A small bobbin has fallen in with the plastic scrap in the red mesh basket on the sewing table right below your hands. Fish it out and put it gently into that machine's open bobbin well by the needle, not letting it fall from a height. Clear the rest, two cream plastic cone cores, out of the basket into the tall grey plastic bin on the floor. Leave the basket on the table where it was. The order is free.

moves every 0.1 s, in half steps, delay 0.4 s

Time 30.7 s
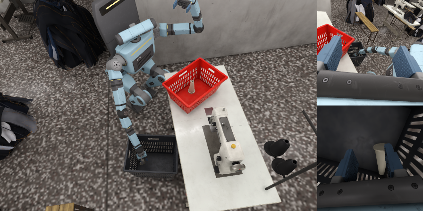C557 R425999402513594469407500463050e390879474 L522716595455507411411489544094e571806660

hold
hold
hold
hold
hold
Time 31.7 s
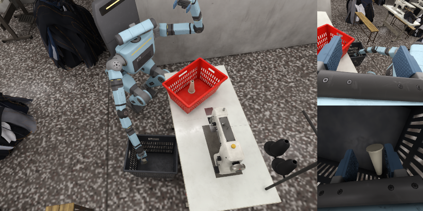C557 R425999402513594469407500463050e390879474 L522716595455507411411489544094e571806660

R512398519500494500500e444392442
R519396523499492499500e444404458
R526396525499490499500
R528396526500490500500
R529398527500490500500
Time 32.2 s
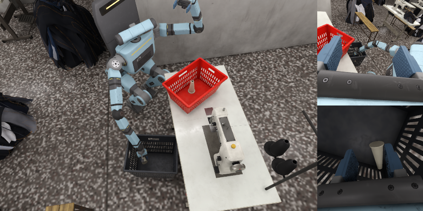C557 R427985403513594468408500461050e383858459 L522716595455507411411489544094e571806660

R529398527499490499500e456436489
R532398527499488499500e464440491
R533398529500488500500
R533400529500488500500
R531400529499488499500
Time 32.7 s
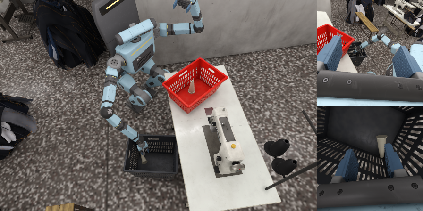C557 R432959410516593468411500454050e368835451 L522716595455507411411489544094e571806660

R531400529500488497500
R531400529501488499500e473460502
R531402529500488500500e479460502
R531402529500488500500
R529402527500488500500
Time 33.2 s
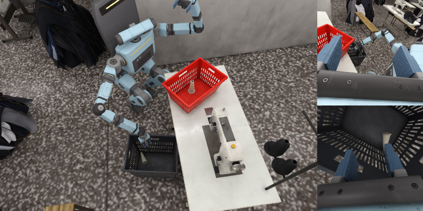C557 R442928419521593469417500444050e357821450 L522716595455507411411489544094e571806660

R529402527500486500500
R529400527500486500500
R529400527500488500500e494472503
R529400527500488500500e496470502
R529400527501486501500e503474500
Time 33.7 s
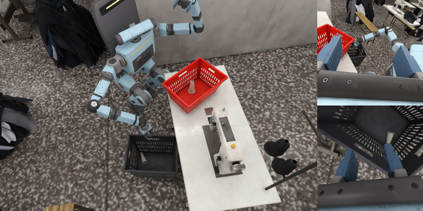C557 R450900427525592471424500435050e350812452 L522716595455507411411489544094e571806660

R526400527501486501500e508476500
R528400526501488501500
R529402527501488501500
R528402529500488500500
R528402529500486500500
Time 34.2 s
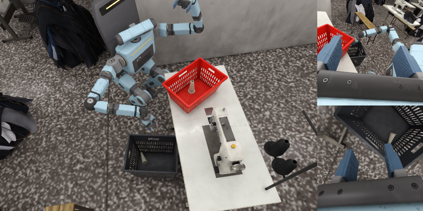C557 R458874434528592474433500426050e348805452 L522716595455507411411489544094e571806660

R531400529501486501500e527464498
R532402530501488501500e531456499
R534402534501488501500
R535404536501486501500
R537408537501486501500
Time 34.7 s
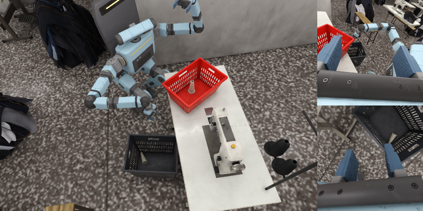C557 R465846442530593478442500418050e352798452 L522716595455507411411489544094e571806660

R541412541500486503500
R547414544500488503500e555452505
R552420549501488501500e563448509
R557428556501486501500
R563444562501486501500
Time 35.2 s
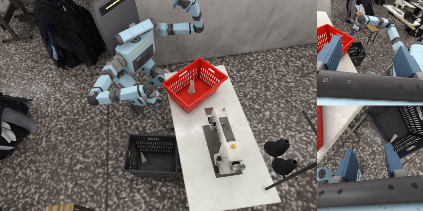C557 R475818451531594484454500411050e362787451 L522716595455507411411489544094e571806660

R570456566501488501500
R576472568500488503500e584464521
R579486571500488503500e589468526
R579502571500486503500e589480526
R580516570500486503500e589490526
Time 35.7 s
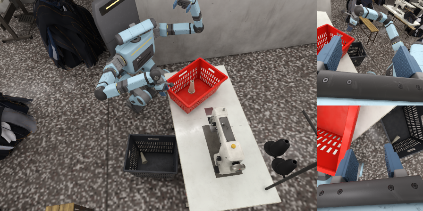C557 R491795467531594489467500406050e381775454 L522716595455507411411489544094e571806660

R580526567501488501500e587498527
R578534565503488503500e584504530
R577542561502486504500
R575548557500486503500
R571556553500488503500
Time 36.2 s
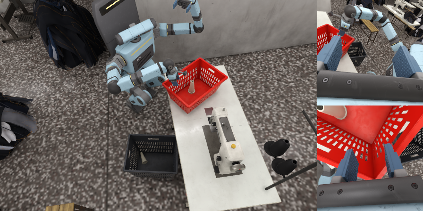C557 R513792486529595493479499402050e406768460 L522716595455507411411489544094e571806660

R561560546500490503500
R545554531
R529540516500498500500
R511522505500498500500
hold
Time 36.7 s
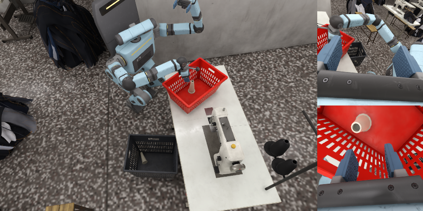C557 R533803501526596498490500401050e429771469 L522716595455507411411489544094e571806660

R500500500
hold
R500502500
R503512500
R507524498500500500497
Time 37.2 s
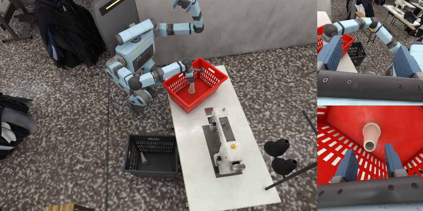C557 R542814507525597499494500400050e437775472 L522716595455507411411489544094e571806660

R510536498
R510540498
R508534500500500500497
R507526501
R504514501
hold
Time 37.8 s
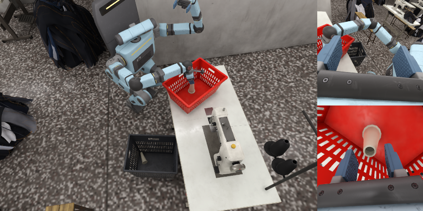C557 R543819507525597499494500400047e438778472 L522716595455507411411489544094e571806660

hold
R500500500500500500497
R500500500500500500496
R500500500500500500497
hold
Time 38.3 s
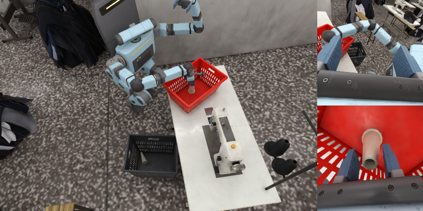C557 R545825507525597499494500400044e440781472 L522716595455507411411489544094e571806660

R499500499500500500497
hold
R500500500500500500497
hold
R500500500500500500497
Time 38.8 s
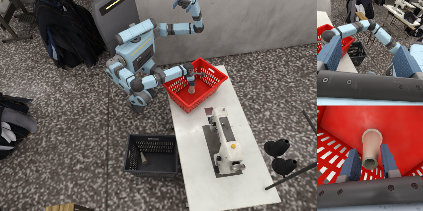C557 R545825507525597499494500400038e440781472 L522716595455507411411489544094e571806660

R500500500
R500500500500500500497
hold
hold
hold
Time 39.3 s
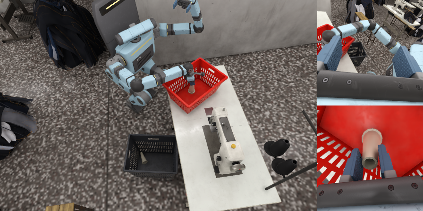C557 R544825507525597499494500400030e439781472 L522716595455507411411489544094e571806660

R500480500e499484504
R499454499
R493428493499502499500
R485412486500504497500
R474404475500508497500
R464406466500510497500
R456410459500512494500
R450418453500512494500
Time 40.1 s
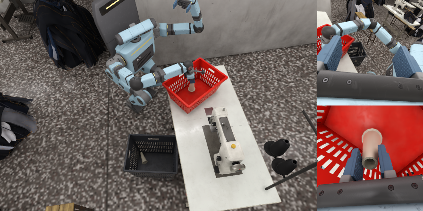C557 R544816506525597498494500400030e438776473 L522716595455507411411489544094e571806660

R447422448500514494500
R445424445500516494500e437468485
R442430442498516496500e436470486
R440434441497516494500
R436440437498516496500
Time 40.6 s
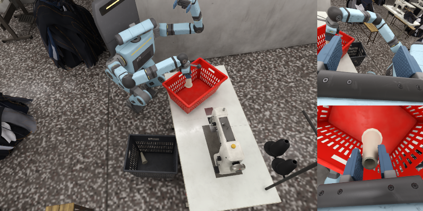C557 R533790497529596496484500401030e426766470 L522716595455507411411489544094e571806660

R431448436498514496500
R429460433498514496500
R427474429499516499500
R424498426500514500500e426512480
R427524429500512500500
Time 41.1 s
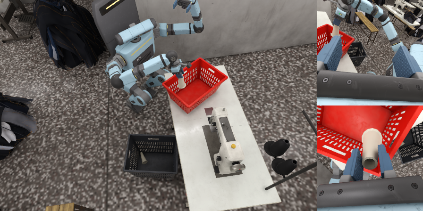C557 R516771481533594490469500405030e408759465 L522716595455507411411489544094e571806660

R433548434500512500500
R442566442499512501500
R450580451499512501500
R456588456500512500500
R461594460500512500500e447542486
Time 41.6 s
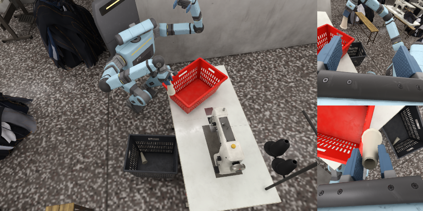C557 R495767461533593484457500410030e388763459 L522716595455507411411489544094e571806660

R466596463500512500500
R469594468500512500500
R469598468500512500500
R469600468500512500500
R471600470500512500500e465536497
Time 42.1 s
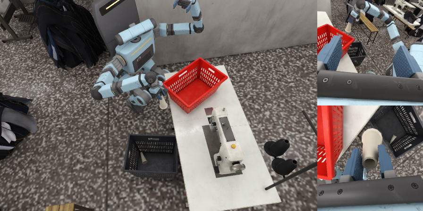C557 R481790447531593480446500416030e371776454 L522716595455507411411489544094e571806660

R472600471500512500500e469532498
R472598471500512500500e472534498
R472598471501512501500e476532499
R472600471501512501500
R471600470501512501500
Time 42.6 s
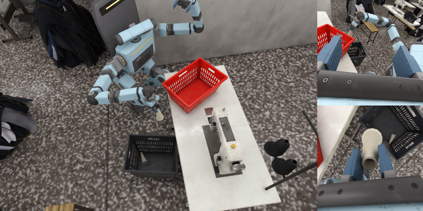C557 R473818439529593476437500423030e360788452 L522716595455507411411489544094e571806660

R468598470501512501500
R468598470501512501500
R471598470501512501500e489522500
R471600470501512501500e494516500
R469600471501512501500
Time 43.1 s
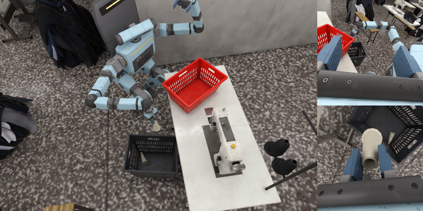C557 R466843431526593474429500430030e354797451 L522716595455507411411489544094e571806660

R472598471501510501500
R474598473501510501500
R475600474501510501500
R475602477501510501500e517520494
R475602477501508501500
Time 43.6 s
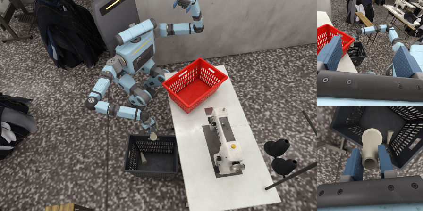C557 R456874422521594473420500439030e351804451 L522716595455507411411489544094e571806660

R478602479501508501500
R480604481501508501500
R483604484501506501500
R484604485501506501500e545538496
R487604488500506500500e549540497
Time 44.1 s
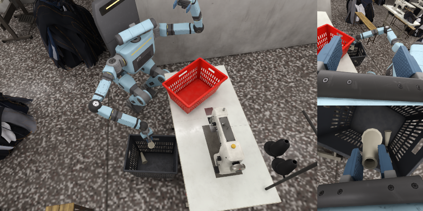C557 R450899415518595473416500446030e356811450 L522716595455507411411489544094e571806660

R491604489500504500500
R491606492500502500500
R493606493500502500500
R494606495500502500500e554564512
R496606496500502500500
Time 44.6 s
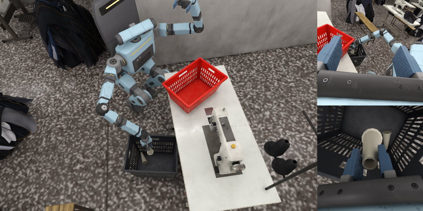C557 R444932410514595473412500453030e367822449 L522716595455507411411489544094e571806660

R497606497
R497606497
R500604497
R501600499
R501592499
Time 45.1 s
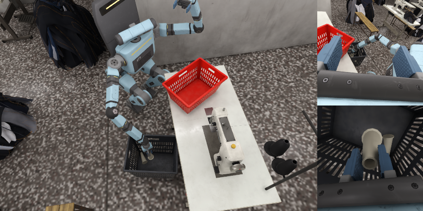C557 R443962408514596474411500454030e381841452 L522716595455507411411489544094e571806660

R501574499
R500552500500502500520
R499526501
R499508501
hold
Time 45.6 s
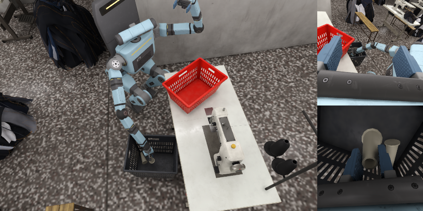C557 R442988408514596474411500454030e394868466 L522716595455507411411489544094e571806660

L500500500
hold
hold
hold
hold
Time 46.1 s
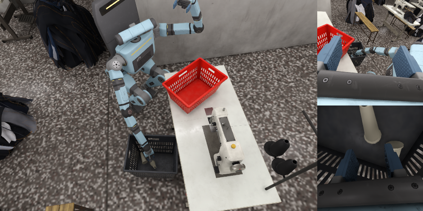C557 R442998408514596474411500455050e400878475 L522716595455507411411489544094e571806660

hold
hold
hold
R501480499
R501456499
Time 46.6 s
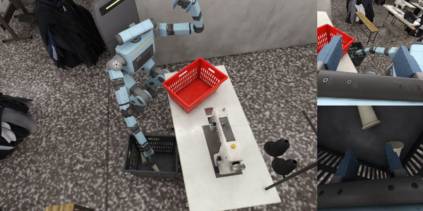C557 R442998408514596474411500455050e400878475 L522716595455507411411489544094e571806660

R500430497
R499412501
R496400502
R497394500e459394448
R500394500
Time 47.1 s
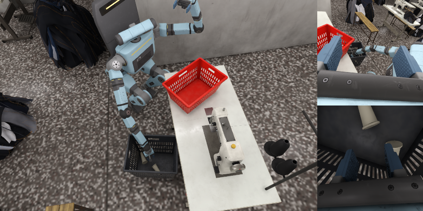C557 R443993408513595474411500455050e396871469 L522716595455507411411489544094e571806660

R500394500500500500540
R500396500
R500396500
R500394500e451434487
R500396500
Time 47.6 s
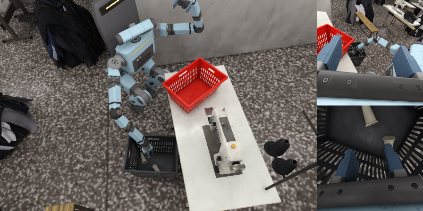C557 R442966408514595473411500455050e384843453 L522716595455507411411489544094e571806660

R501398499
R500406500
R500426500
R499450499
R501474499
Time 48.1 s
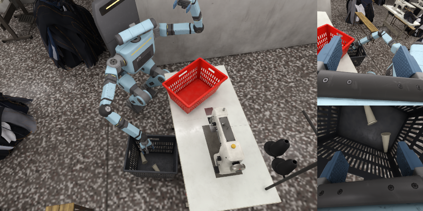C557 R442940408514595473410500455090e369824449 L522716595455507411411489544094e571806660

hold
hold
hold
hold
hold
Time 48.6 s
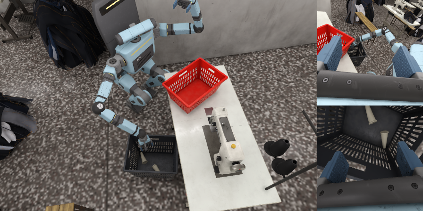C557 R442919408514595473410500455090e360817450 L522716595455507411411489544094e571806660

hold
hold
hold
hold
hold
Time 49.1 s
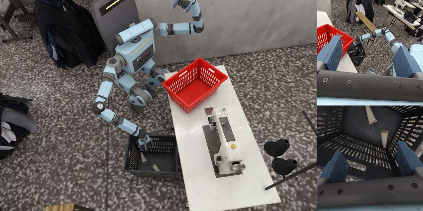C557 R442919408514595473411500455090e360817450 L522716595455507411411489544094e571806660

hold
hold
hold
hold
hold
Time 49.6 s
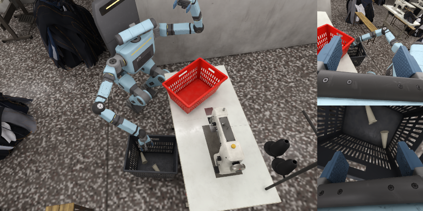C557 R442919408514595473411500455090e360817450 L522716595455507411411489544094e571806660

done
